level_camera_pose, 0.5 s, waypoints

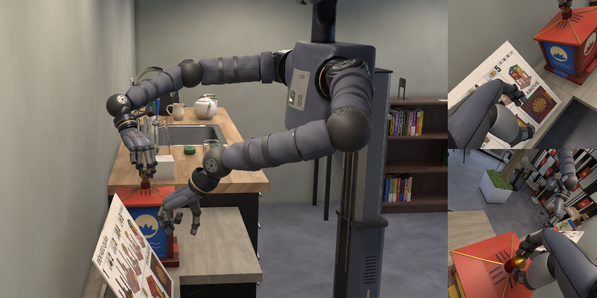R -228 469 1640, 4 100 -6, 64 -7 -76, 24, tips 15 28 124, 24 67 126, 6 66 125, -9 40 66, -22 39 59. L -99 531 1353, 3 99 13, 97 0 -26, 44, tips 15 -17 124, 23 -76 126, 6 -77 126, -10 -40 66, -22 -39 59. Base. Camera 735, 0 23 97, 100 -1 0
R443617660504600494564493424024t500500500i500500500m500500500r500500500l500500500 L475633588503599513597500474044t500500500i500500500m500500500r500500500l500500500 B500500500

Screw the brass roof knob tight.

R443617660506600496584493446006t501518495i499491498m500491497r500500497l501500497 Lr500499499
